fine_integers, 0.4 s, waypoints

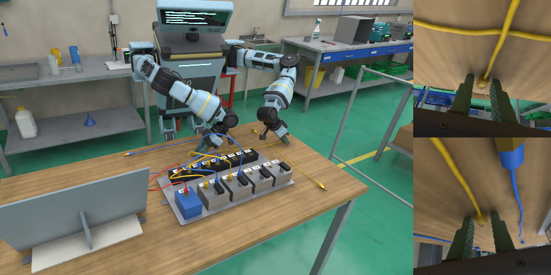R 484 -89 16, -4 -65 -76, 100 -6 0, 25. L 512 361 17, 3 64 -77, -100 6 0, 24. Base. Camera 1397 -419 696, -79 32 -52, 35 94 4
48424,-8882,1647,18748,17642,-6921,2535,51200,36123,1658,-17619,18637,6389,2436,0,0,0

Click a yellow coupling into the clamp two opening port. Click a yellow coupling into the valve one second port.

48425,-8883,1647,18747,17652,-6918,35,51194,36116,1661,-17626,18642,6383,35,9,-13,-1
